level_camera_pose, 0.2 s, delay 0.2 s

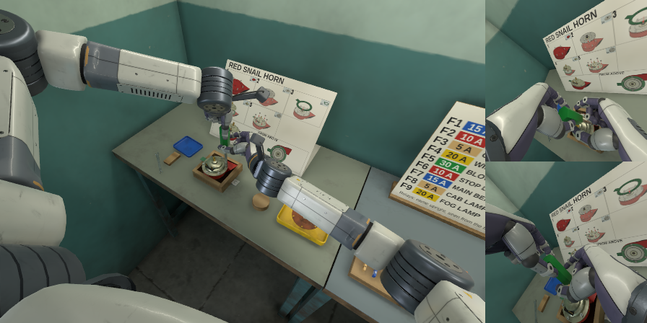R -50 480 514, -85 31 42, 44 0 90, 22, tips 15 21 124, 15 73 125, 7 44 74, -10 40 66, -21 39 59. L -53 439 516, -1 100 0, 10 0 -99, 11, tips 15 -28 124, 15 -63 125, 6 -45 63, -10 -43 56, -22 -42 51. Base. Head 24 48. Camera 645, 0 74 67, 100 0 0
R488620378415531542544500590022t500500500i500500500m500500500r500500500l500500500 L487610379499600500510500401011t500500500i500500500m500500500r500500500l500500500 B500500500 E500500

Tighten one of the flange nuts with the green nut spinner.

R487620378415531542545500590023t501500500m500500499 L487610379500600500440500420000t501486496i502512496 E499500
